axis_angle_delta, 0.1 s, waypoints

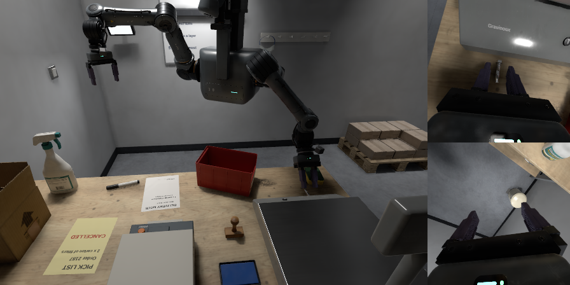R 457 -443 392, 1 1 -100, 93 -37 1, 94. L 408 505 48, 57 30 -77, 46 -89 0, 36. Camera 1231 433 657, -80 -34 -49, -40 92 0

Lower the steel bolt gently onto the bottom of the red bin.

right position: 0.1 0.0 0.0
left position: 0.6 0.3 -1.2
